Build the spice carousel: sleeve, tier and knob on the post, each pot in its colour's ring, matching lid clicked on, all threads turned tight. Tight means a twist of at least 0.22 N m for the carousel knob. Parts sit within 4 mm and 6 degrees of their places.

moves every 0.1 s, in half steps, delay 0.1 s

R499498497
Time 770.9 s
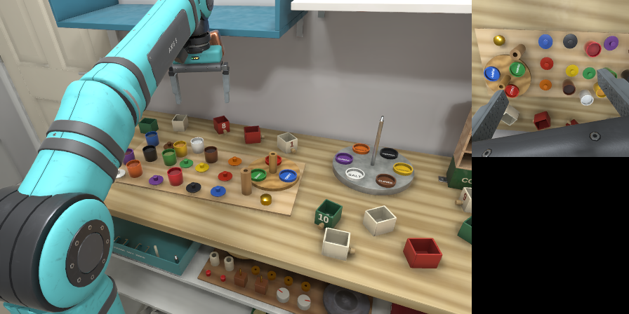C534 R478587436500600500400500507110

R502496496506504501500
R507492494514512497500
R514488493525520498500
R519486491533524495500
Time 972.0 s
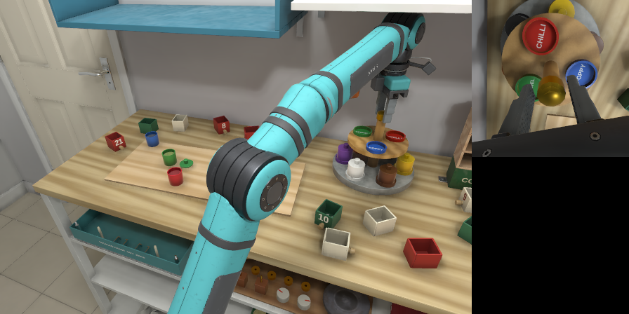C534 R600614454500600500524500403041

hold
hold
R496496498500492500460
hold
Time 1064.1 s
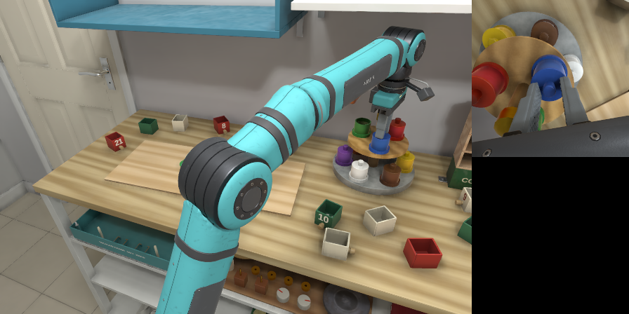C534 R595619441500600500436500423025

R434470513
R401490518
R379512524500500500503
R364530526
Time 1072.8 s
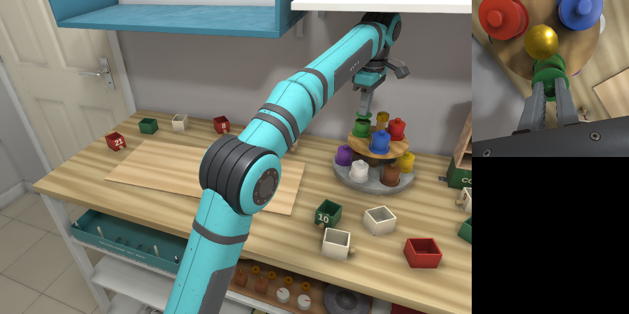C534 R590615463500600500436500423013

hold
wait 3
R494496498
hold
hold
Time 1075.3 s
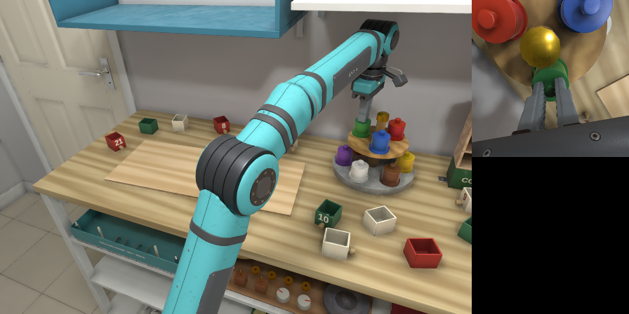C534 R590620464500600500436500423023

hold
hold
R495492496
R496480494
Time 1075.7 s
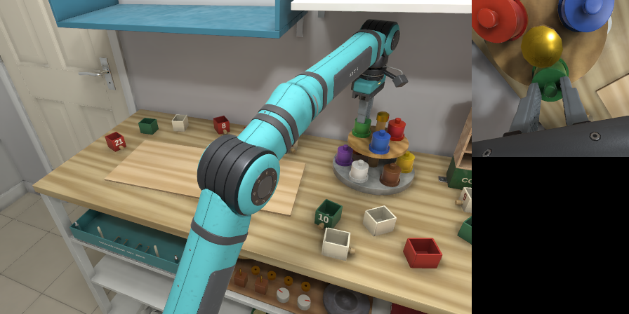C534 R590620464500600500436500423025

R493470491500500500540
R485460474500500500540
R475460452500500500530
R464470423
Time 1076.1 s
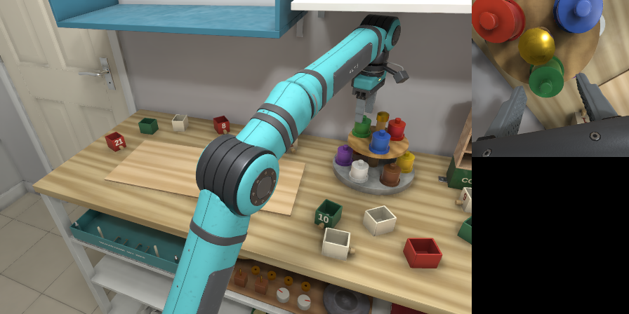C534 R588616461500600500436500423070

R452484399
R446494383
R443498375
R442498372
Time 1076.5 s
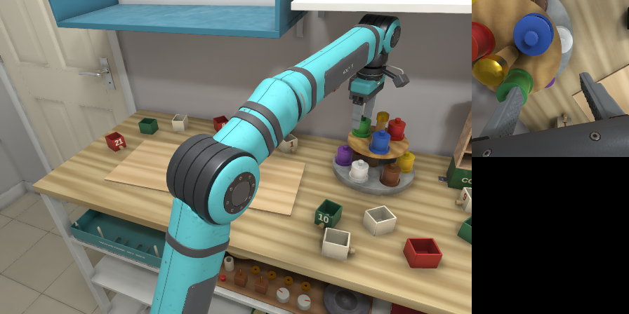C534 R581614444500600500436500423070

R441496374
R442494377
R446494383
R456494405
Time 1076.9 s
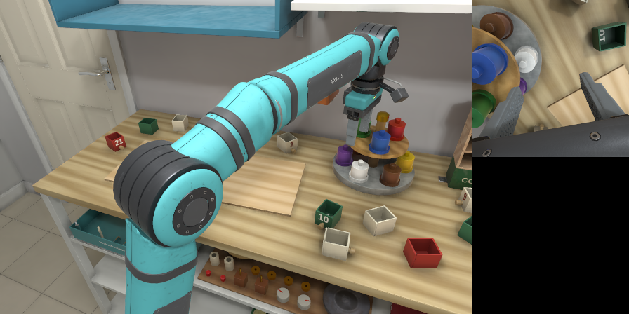C534 R572614425500600500436500423070

R467496429500500500500
R481496459
hold
hold
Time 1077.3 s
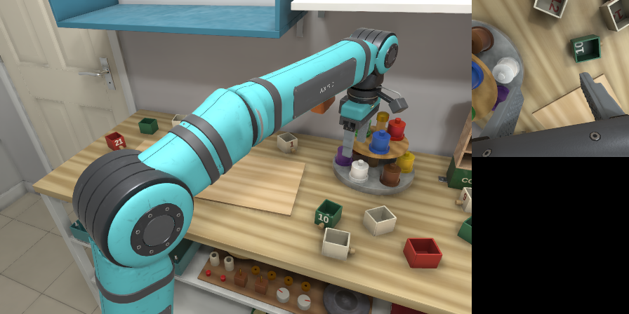C534 R569614416500600500436500423070

R495498496
hold
hold
hold
hold
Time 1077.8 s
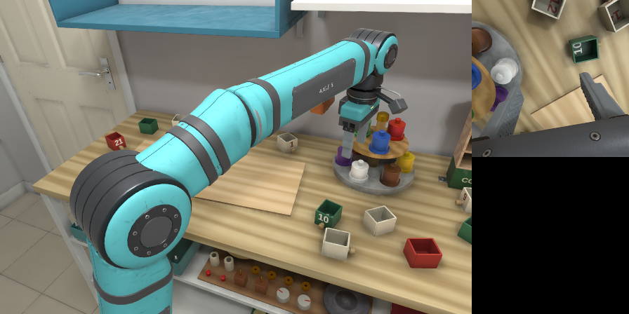C534 R568614416500600500436500423070

hold
R499496497
hold
hold
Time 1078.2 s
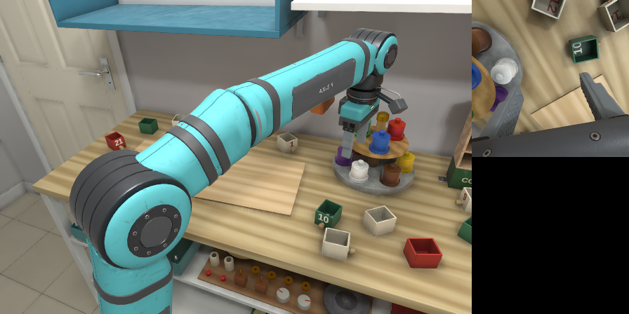C534 R568614416500600500436500423070

hold
hold
hold
hold
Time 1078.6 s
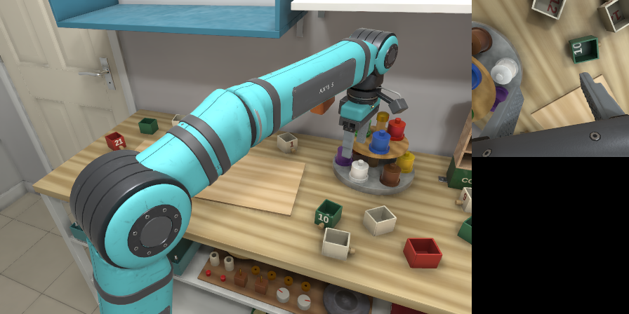C534 R568614416500600500436500423070

done
